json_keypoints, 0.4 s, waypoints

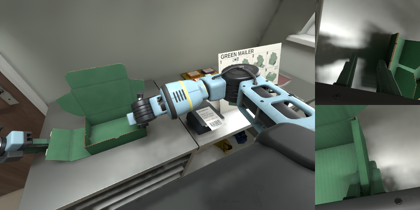R 521 -92 924, 56 -2 -83, 1 -100 3, 9. L 518 286 937, 25 -54 -80, 1 -83 56, 36. Base. Head -22 45. Camera 144 -30 1393, 66 -27 -71, -38 -93 0
{"right": {"points": [454.6, -90.4, 1024.2, 521.1, -77.8, 924.1, 521.4, -107.0, 924.8]}, "left": {"points": [487.5, 351.4, 1032.9, 518.3, 263.3, 952.5, 517.6, 309.2, 921.1]}, "base": [0.0, 0.0, 0.000], "head": [-0.386, 0.786]}

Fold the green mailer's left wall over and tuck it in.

{"right": {"points": [455.0, -89.6, 1011.7, 523.4, -84.4, 912.7, 523.6, -104.5, 913.9]}, "left": {"points": [488.7, 337.6, 1024.0, 520.2, 225.0, 975.3, 519.2, 280.1, 915.4]}, "base": [0.0, -0.1, -0.001]}
